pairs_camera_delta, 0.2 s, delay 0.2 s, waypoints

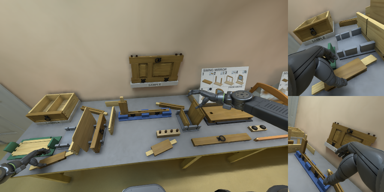R 287 31 566, -56 52 65, -46 -84 28, 71, tips 13 -2 105, 18 81 105, 3 81 105, -11 81 102, -23 80 90. L -575 364 564, 31 60 74, 38 63 -68, 57, tips 13 -4 105, 18 -74 105, 3 -74 105, -10 -75 102, -23 -76 91. Base. Head -5 43. Camera 715, 0 -73 -68

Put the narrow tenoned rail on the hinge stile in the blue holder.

R: position x=+0 y=+0 z=+0 rotation rx=+0.3 ry=-0.1 rz=+0.1 grip=+1 thumb thumb_x=-1 thumb_y=-1 thumb_z=+0 middle middle_x=+0 middle_y=+0 middle_z=+0 ring ring_x=+0 ring_y=+1 ring_z=+0 little little_x=-1 little_y=+2 little_z=-1 | L: position x=+3 y=+13 z=+8 grip=+1 thumb thumb_x=+0 thumb_y=+1 thumb_z=-1 index index_x=+0 index_y=-1 index_z=+0 middle middle_x=+0 middle_y=+0 middle_z=+0 ring ring_x=+0 ring_y=+0 ring_z=+0 little little_x=+0 little_y=+0 little_z=+1 | base forward=+0 left=+0 turn_left=+0.0
